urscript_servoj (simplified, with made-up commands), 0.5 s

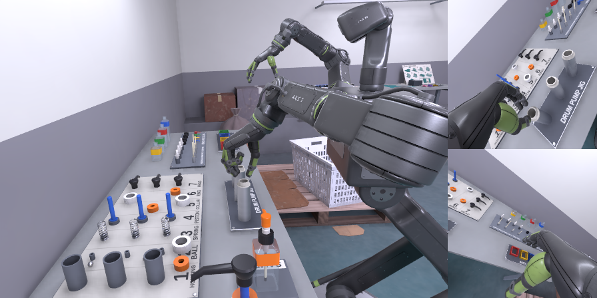R joints 21 118 23 113 116 -84 31, 328 -344 334, 0 0 -100, 100 0 0, 96, tips 15 -12 123, 21 106 124, 4 106 125, -13 107 122, -28 104 102. L joints 125 67 -104 138 81 -73 60, 374 195 143, -1 1 -100, -97 25 1, 19, tips 15 -30 124, 24 -64 125, 7 -64 125, -10 -40 66, -22 -39 59. Torso joints 341. Base. Camera 313 822 413, 16 -94 -31, -99 -15 -4
right: servoj([0.3612, 2.0596, 0.3999, 1.9777, 2.0333, -1.4581, 0.5480])
right: rq_move(0)
right: set_thumb([0.015, -0.012, 0.123])
right: set_index([0.021, 0.106, 0.124])
right: set_middle([0.004, 0.106, 0.125])
right: set_ring([-0.013, 0.107, 0.122])
right: set_little([-0.028, 0.104, 0.102])
left: servoj([2.1815, 1.1657, -1.8157, 2.4071, 1.4219, -1.2664, 1.0439])
left: rq_move(205)
left: set_thumb([0.015, -0.030, 0.124])
left: set_index([0.024, -0.064, 0.125])
left: set_middle([0.007, -0.064, 0.125])
left: set_ring([-0.010, -0.040, 0.066])
left: set_little([-0.022, -0.039, 0.059])
set_torso([0.341])
set_base([0.000, 0.000, 0.0000])

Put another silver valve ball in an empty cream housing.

right: servoj([0.3620, 2.0588, 0.3993, 1.9783, 2.0326, -1.4584, 0.5481])
left: servoj([2.1523, 1.1837, -1.8796, 2.1213, 1.3718, -1.2624, 0.9384])
left: rq_move(206)
left: set_index([0.024, -0.064, 0.124])
left: set_middle([0.007, -0.064, 0.126])
left: set_little([-0.021, -0.039, 0.059])
set_base([0.000, 0.000, -0.0001])
